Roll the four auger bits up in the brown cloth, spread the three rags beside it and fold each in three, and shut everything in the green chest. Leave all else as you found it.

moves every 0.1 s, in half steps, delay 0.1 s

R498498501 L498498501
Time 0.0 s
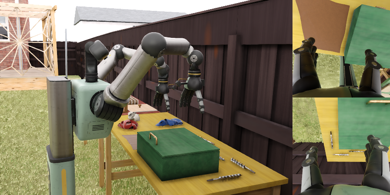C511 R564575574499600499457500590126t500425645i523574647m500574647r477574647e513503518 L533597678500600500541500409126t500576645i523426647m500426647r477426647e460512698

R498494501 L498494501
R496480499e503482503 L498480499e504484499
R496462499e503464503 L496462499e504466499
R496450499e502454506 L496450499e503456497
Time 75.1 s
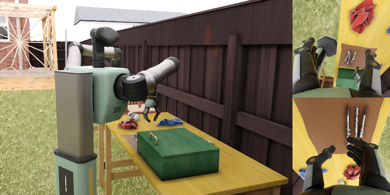C511 R515627708500600500405500467029t500475645i523523646m500522647r477522646e542529644 L450590755500600500592500539126t500576645i523426647m500426647r477426647e385509719

R513500480500502500500 B504506504
R514498476 B504507505
R515498471501502502500 B505508505
R515498469500504500500 B506509506
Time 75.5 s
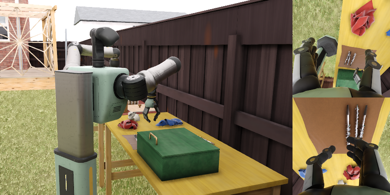C511 R515627708500600500406500467029t500475645i523523646m500522647r477522646e545529645 L446590758500600500592500540126t500576645i523426647m500426647r477426647e382509722

R517500469 B506510507
R519500468498502501500 B507510507
R521498463 B507511507
R523498461500504500500 B508512508
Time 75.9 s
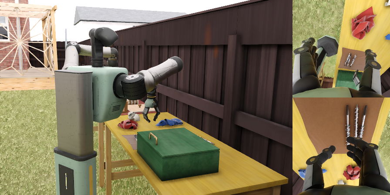C511 R515627708500600499406500467029t500475645i523523646m500522647r477522646e548529647 L441590763500600500591500542126t500576645i523426647m500426647r477426647e377509726

R522498459 B508512509
R522498459500504500500 B508512509
R526498458500504500500 B508513509
R526498458500504500500e527494468 B509514509
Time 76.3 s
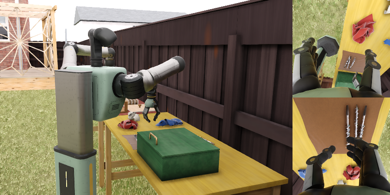C511 R515627708500600500405500468029t500475645i523523646m500522647r477522646e551528649 L435590769500600500590500544126t500576645i523426647m500426647r477426647e371509730

R527498454500504500500 B510514510
R526500456500504500500 B509514510
R528500456500504500500 B509514510
R527498454500504500500 B509515510
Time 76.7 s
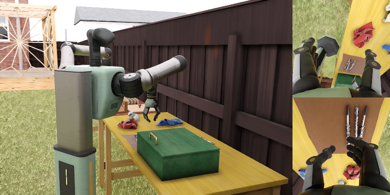C511 R515627709500600500405500468029t500475645i523523646m500522647r477522646e554528651 L427590776500600500588500547126t500576645i523426647m500426647r477426647e365509735

R527498452498504501500 B510515510
R526500456498504501500 B509514510
R526500458500504500500 B509514510
R528498456500504500500 B509514510
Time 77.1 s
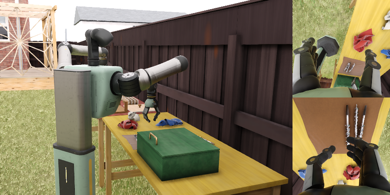C511 R515627709500600500405500467029t500475645i523523646m500522647r477522646e556528653 L419590783500600500587500550126t500576645i523426647m500426647r477426647e358509740

R526498456500504500500 B509513509
R522498459e520498464 B509512509
R522498459500504500500e518496464 B508513509
R523500461 B508513508
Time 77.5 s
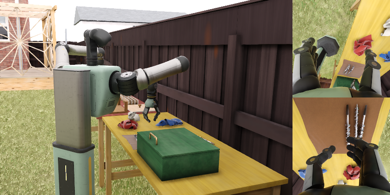C511 R515627709500600500406500467029t500475645i523523646m500522647r477522646e557528654 L412590788500600500585500552126t500576645i523426647m500426647r477426647e352509744

R521500463500502500500 B508512508
R520498466500502500500 B507510508
R519498468500504500500 B506510507
R517500469 B506509506
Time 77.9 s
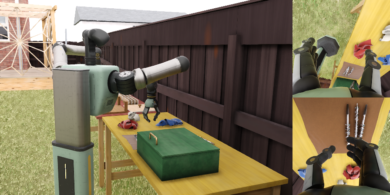C511 R515627709500600500406500467029t500475645i523523646m500522647r477522646e557529654 L405590793500600500584500554126t500576645i523426647m500426647r477426647e347509747

R515500471500502500500 B506509506
R515498478 B505507505
R513498478500502500500 B504507505
R509498481 B504506504
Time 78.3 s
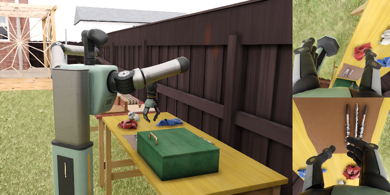C511 R515627709500600500406500467029t500475645i523523646m500522647r477522646e557530654 L400590797500600500583500555126t500576645i523426647m500426647r477426647e343509750

R510500483500502500500 B503505503
R507498488 B503503503
R505500488 B502502502
B501502501
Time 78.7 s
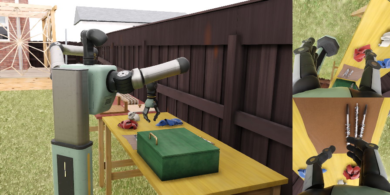C511 R515627709500600500406500467029t500475645i523523646m500522647r477522646e557530654 L397590799500600500583500556126t500576645i523426647m500426647r477426647e341509751

hold
hold
hold
R499498498
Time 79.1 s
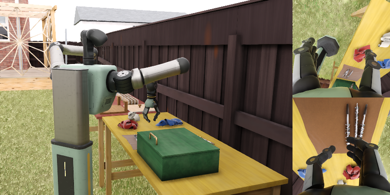C511 R515627709500600500406500467029t500475645i523523646m500522647r477522646e557531655 L397590799500600500583500556126t500576645i523426647m500426647r477426647e341509751

hold
hold
hold
R541500498500498500500t500498500i500502500m500503500r500503500
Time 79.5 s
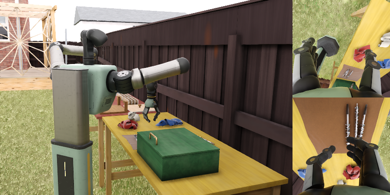C511 R515627709500600500406500467029t500475645i523523646m500522647r477522646e557531654 L397590799500600500583500556126t500576645i523426647m500426647r477426647e341509751

R584504497500496500500t500494500i500506500m500506500r500506500
R602506494500496500500t500493500i500507500m500508500r500507500
R604506494500494500500
R598504497m500503500e507506465
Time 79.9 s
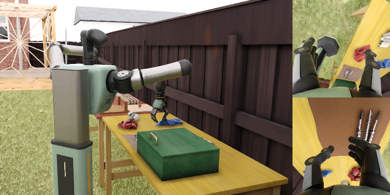C511 R535628709499600500407499463041t500470645i523529646m500529647r477529646e561534644 L397590799500600500583500556126t500576645i523426647m500426647r477426647e341509751

R597504498501496498500
R597504499501494498500
R598504497499494498500
R597504498499496498500
